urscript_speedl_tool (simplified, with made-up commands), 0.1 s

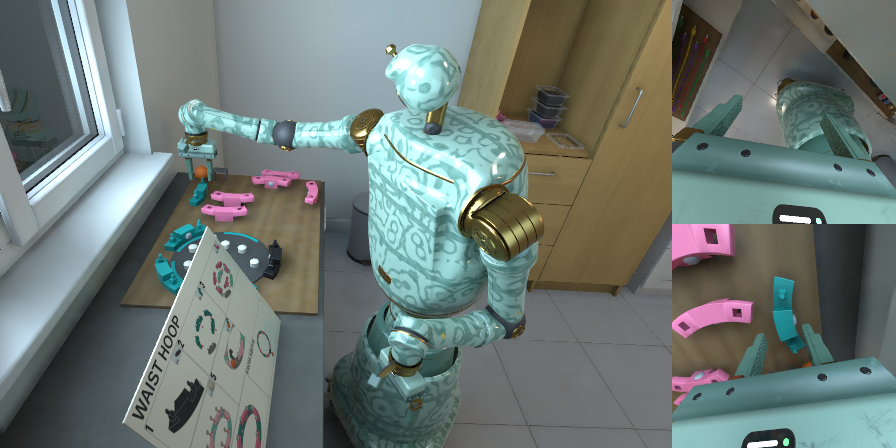R -394 663 1251, 0 100 -1, -100 0 -2, 50. L 204 841 581, 0 100 0, -45 0 89, 110. Base. Camera 1533, 5 54 84, 100 -8 0

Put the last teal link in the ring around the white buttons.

right: speedl(in_tool([0.001, 0.002, 0.021, 0.00, 0.00, 0.00]), a=5)
right: rq_move(140)
left: speedl(in_tool([0.000, 0.000, 0.000, 0.00, 0.00, 0.00]), a=5)
left: rq_move(0)
set_base([0.000, 0.000, 0.00])
